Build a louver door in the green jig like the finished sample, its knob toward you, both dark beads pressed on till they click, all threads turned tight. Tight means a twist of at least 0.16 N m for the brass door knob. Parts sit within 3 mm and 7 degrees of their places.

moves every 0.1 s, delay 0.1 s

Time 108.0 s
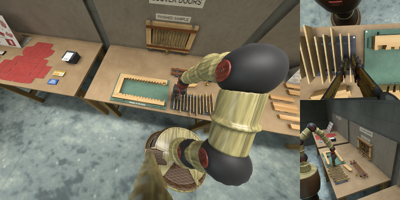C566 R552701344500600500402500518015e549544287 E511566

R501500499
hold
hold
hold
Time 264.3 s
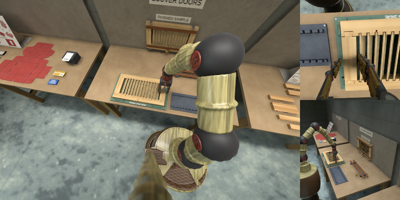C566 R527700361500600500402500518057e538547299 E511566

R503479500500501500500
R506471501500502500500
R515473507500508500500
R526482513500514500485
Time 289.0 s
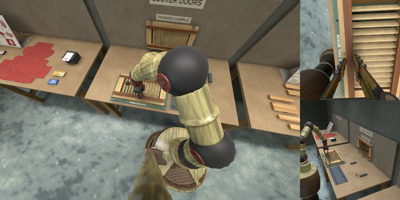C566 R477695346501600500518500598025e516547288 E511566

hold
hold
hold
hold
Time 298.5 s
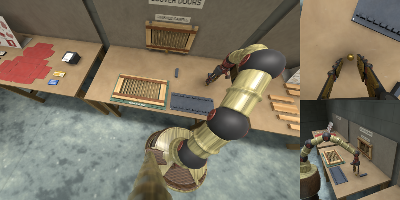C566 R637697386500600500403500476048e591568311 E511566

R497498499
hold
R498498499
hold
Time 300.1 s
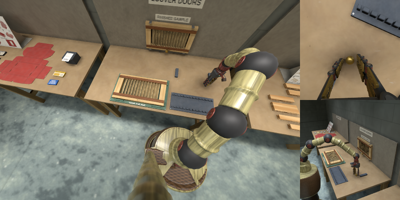C566 R636707386500600499403500476048e592573314 E511566

R499500499
R499499499500500500460
R499498499500500500460
hold
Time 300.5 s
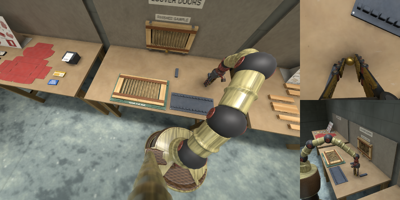C566 R636708386500600499403500476029e592574315 E511566

hold
hold
hold
hold
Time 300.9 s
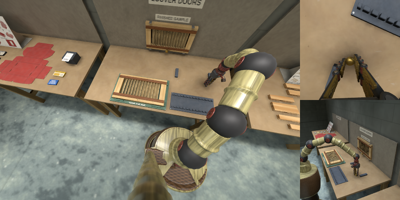C566 R636708386500600499403499476028e592574315 E511566

R499495499
R499489499
R499477499
R497468498
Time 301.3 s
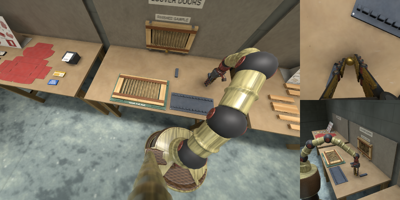C566 R636705386500600499403499476028e592573314 E511566

R488464496500495500500
R478468494500489500500
R471479492500485500500
R467492490500483500500
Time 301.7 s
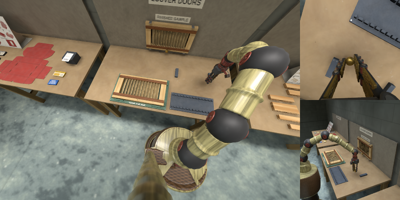C566 R630692384500600500406500465028e587564309 E511566

R465498490500482500500
R464497491500482500500
R463497490499481501500
R464497489499481501500
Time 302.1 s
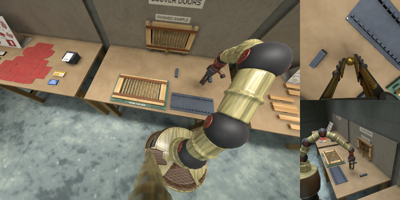C566 R615691380501600500419501441028e579557306 E511566

R465497490500482500500
R464497490500482500500
R464497490500481501500
R465497490500481501500
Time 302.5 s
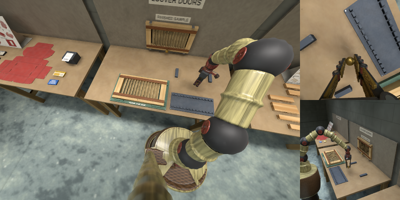C566 R600690376501600500439501421028e571553302 E511566

R465497489500481501500
R465497490500481500500
R465497490500482500500
R465497490500482501500
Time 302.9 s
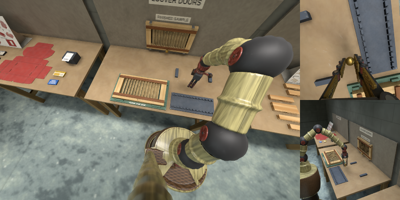C566 R585690372501600500464501407028e564549299 E511566

R465497490500481501500
R465497489500481501500
R465497489500482501500
R466497490500482501500
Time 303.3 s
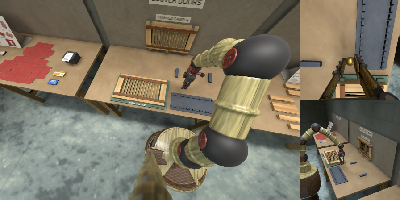C566 R570689368501600500492500400028e557546295 E511566

R466497490500481500500
R466498490500481500500
R466497489499481501500
R466497489499482501500
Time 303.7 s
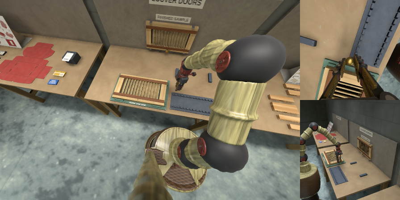C566 R554689364501600500520500402028e551544292 E511566

R466497489500482501500
R465498489500481501500
R465497490500481501500
R466497490500481501500
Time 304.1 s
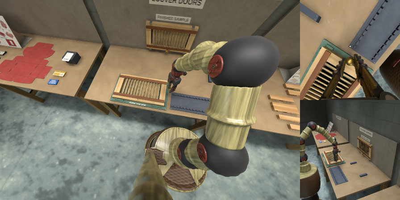C566 R539688360501600500547500412028e544542289 E511566

R466497489500481501500
R466497489500482501500
R466497490500482501500
R466497490500481501500
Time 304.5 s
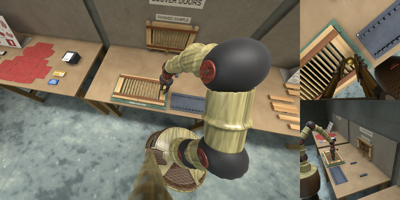C566 R524688356501600500570500428028e539541286 E511566

R466497490500481501500
R466497490500482501500
R466496490500482501500
R465496490500481501500
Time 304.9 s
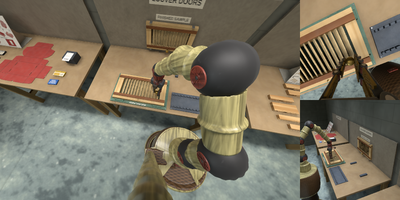C566 R509688351501600500587499451028e533541284 E511566

R465497490500481501500
R466497490500482501500
R466497489500482501500
R466497489499481501500
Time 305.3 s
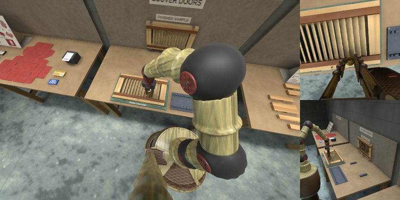C566 R494687348501600501597500477028e527541282 E511566

R466497489499481501500
R466498490500482501500
R468498490500482501500
R470499490500484501500
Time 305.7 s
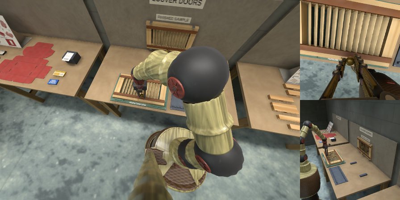C566 R479687343501600500600499506028e521542282 E511566

R478507493500488501500
R487515495500492500500
R495513498
R500507499
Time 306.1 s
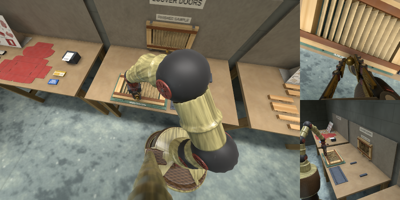C566 R470691341501600500598499522028e515545283 E511566

hold
hold
hold
hold
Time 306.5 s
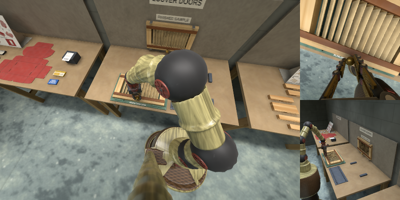C566 R470692341500600500598500522028e514546284 E511566

hold
hold
R502498498
R503498498
hold
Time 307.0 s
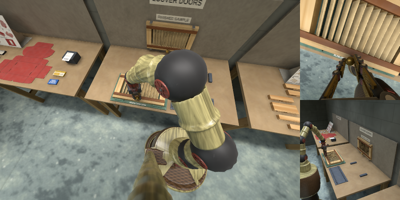C566 R470692341500600500598500522028e514546284 E511566

hold
hold
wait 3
R501499499
R501500500
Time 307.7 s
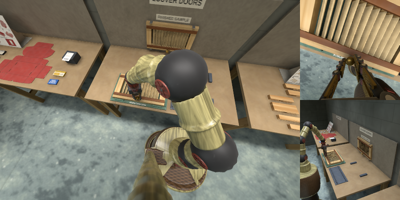C566 R471692341500600500598500522028e514546284 E511566

R501502500
R501502499
R501502498
R501502498
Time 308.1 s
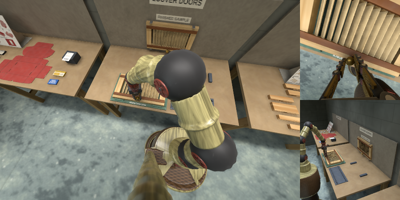C566 R471694341500600500598500522028e514546285 E511566

R501503499
R501503499
hold
R501500499
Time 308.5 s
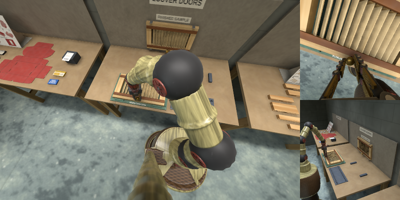C566 R471696341500600500598500522028e513547286 E511566

hold
hold
R501499499500521501500
R501499499500543501500
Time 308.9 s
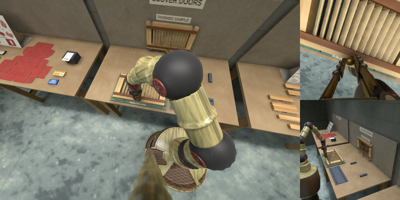C566 R471696341500600500598499518028e513548286 E511566

R501499499500551501500
R501499499500551501500
R501499499500551501500
R501499499500552501500
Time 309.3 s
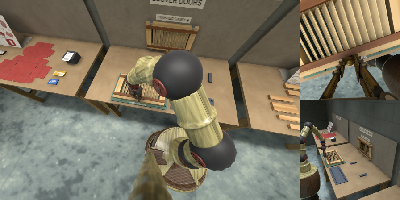C566 R471696341501600500584500445028e513548286 E511566

R501499499500552501500
R501499499501551501500
R501499499501551501500
R501499499500552501500
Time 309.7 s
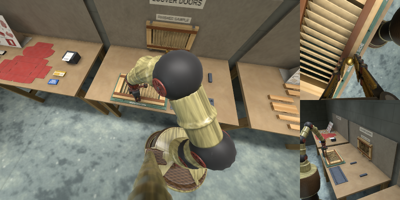C566 R471696341500600500521500402028e513548286 E511566

R501499499500552501500
R501499499501551500500
R501499498501551500500
R501498498500551500500
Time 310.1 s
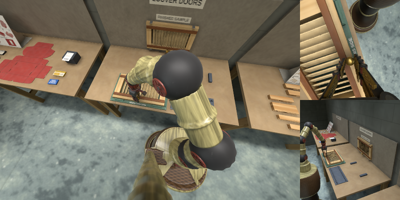C566 R471696341500600500447500415028e513548286 E511566

R501498499500551500500
R501498499500552500500
R501498498501552500500
R501498498501551500500
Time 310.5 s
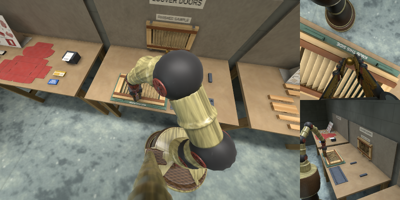C566 R471696341500600500403500478028e513548286 E511566

R501498499500551500500
R501498499500551500500
R501498499500551500500
R501498499500551500500
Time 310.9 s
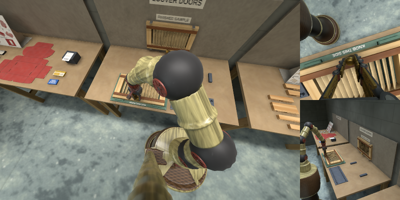C566 R471696341500600500414500552028e513548286 E511566

R501498499500552500500
R500498499500552500500
R500498499500551500500
R500498499501551500500
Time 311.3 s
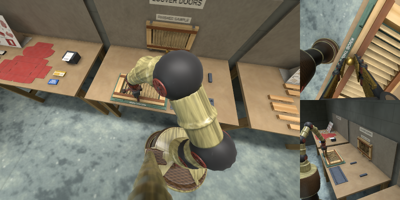C566 R471696341500600500476500597028e513548286 E511566

R501498499501552500500
R501498499500548501510
R501498499500530501508
R501498499501511500500
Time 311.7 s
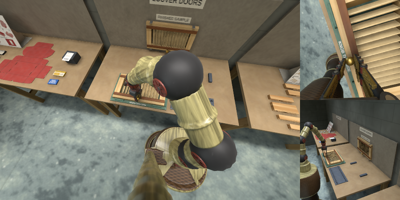C566 R471696341500600500545500589028e514548286 E511566

hold
hold
hold
R501499499500496500500
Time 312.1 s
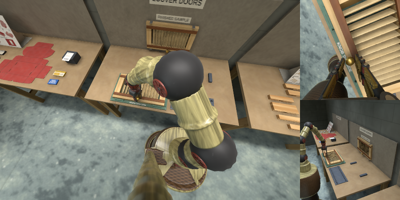C566 R471696341500600501549499587036e513548286 E511566

R501499499500477500500
R500498499500458500500
R500498499500449500500
R501498499500447500500
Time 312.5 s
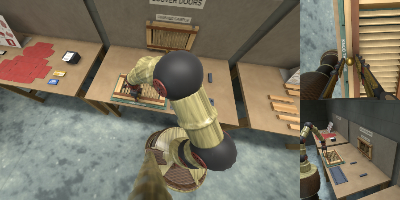C566 R471696341500600500508500600036e513548286 E511566

R501498498500447500500
R501498498500447500500
R501498499500447500500
R501499499500447500500
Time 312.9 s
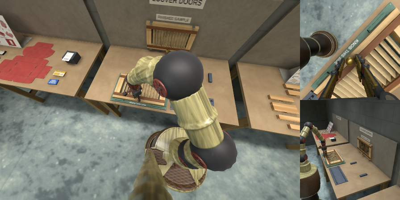C566 R471696341500600500434500575036e513548286 E511566

R501499499500447500500
R501498499500447500500
R501498499501447500500
R501498499501447500500
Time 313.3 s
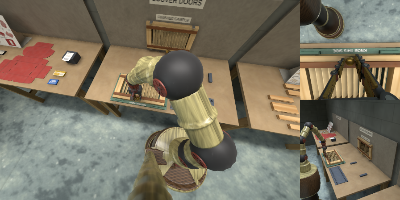C566 R471696341500600500400500505036e514548286 E511566

R501498498500447500500
R501498499500447500500
R501499499500447500500
R501498499501447500500
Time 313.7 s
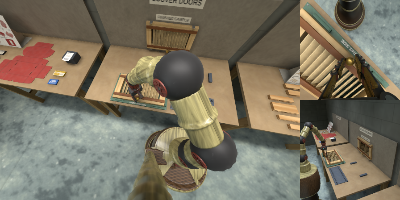C566 R471696341500600500427500431036e514548286 E511566

R501498499501447500500
R501498499501447499500
R500498499500448499500
R500498499500448500500
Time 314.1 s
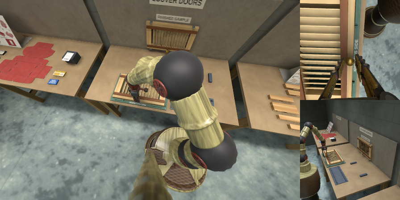C566 R471696341500600501499501400036e513548286 E511566

R501499499500447500500
R501499498500447500500
R501498498500447500500
R501498499500447500500
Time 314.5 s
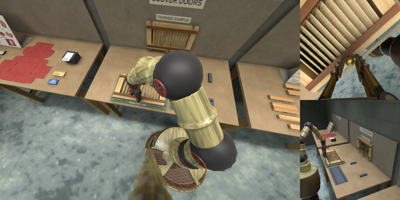C566 R471696341500600500571500429036e513548286 E511566

R501498499501447500500
R501498499501451500500
R501498498500469500500
hold
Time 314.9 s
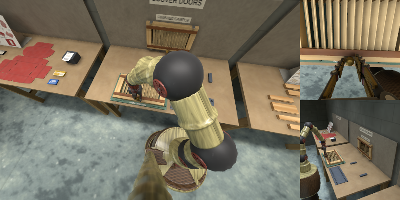C566 R471696341500600501600500495036e513548286 E511566

hold
R501498499500500500463
hold
hold
hold
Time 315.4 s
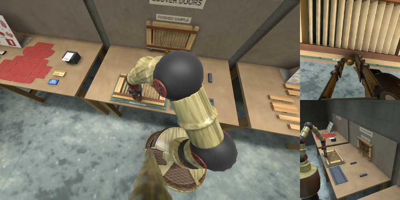C566 R471696341500600500600500499036e513548286 E511566

hold
hold
hold
hold
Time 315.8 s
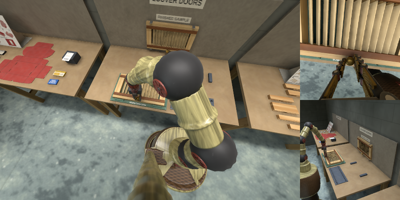C566 R471696341500600500600500499029e514548286 E511566

hold
hold
R501499499500522500500
R501499499500545500500
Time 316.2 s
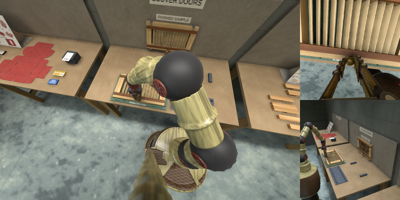C566 R471696341500600500600500499028e514548286 E511566

R501499499500553501500
R501499499500553501500
R501499499500553500500
R501498499500553500500
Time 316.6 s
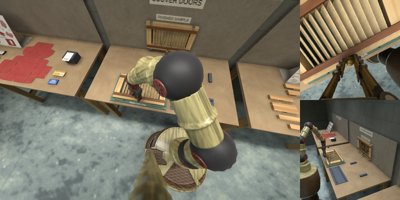C566 R471696341500600500574500433028e514548286 E511566

R501498499500553501500
R501498499500553500500
R501498499500553500500
R500498499501553500500
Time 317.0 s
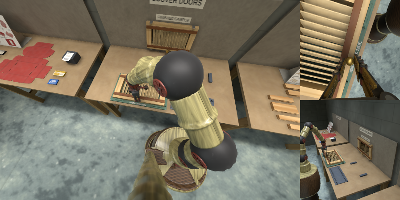C566 R471696341500600500503500400028e514548286 E511566

R500498499500553500500
R500498499500553501500
R501498499500553501500
R500498499501553500500
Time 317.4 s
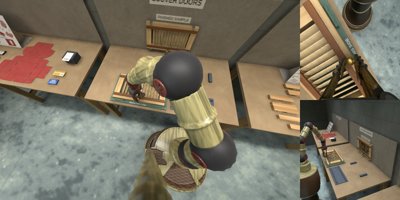C566 R471696341500600500430500428028e513548286 E511566

R500498499500553500500
R501498499500553501500
R501498499500553500500
R501498499500553500500
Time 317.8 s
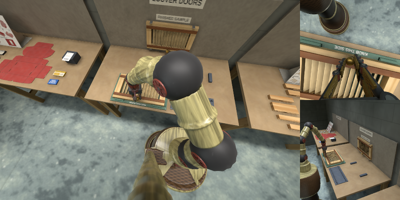C566 R471696341500600500400500500028e513548286 E511566

R501498499501553500500
R501498499501553500500
R501498499500553501500
R501498499500553501500
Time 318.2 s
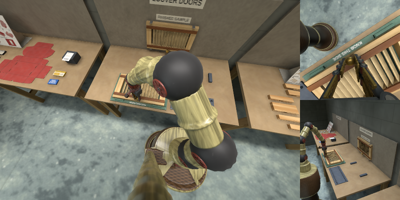C566 R471696341500600500431500572028e513548286 E511566

R501498499500553500500
R501498499500553500500
R501498499501553500500
R501498499501549500510
